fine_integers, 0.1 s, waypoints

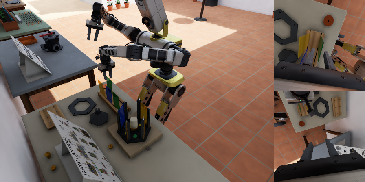R 347 -340 387, 39 0 -92, 92 0 39, 42. L 355 -153 161, 0 0 -100, -100 0 0, 30. Base. Camera 838 826 873, -47 -63 -62, -79 61 -1
34669,-33991,38732,20044,20007,4059,4224,35538,-15291,16100,22235,-22183,-32,3042,0,0,0

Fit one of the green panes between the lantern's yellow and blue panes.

34661,-33971,38714,20045,20002,4066,4224,35543,-15283,12753,22152,-22273,6,3042,-4,7,-4
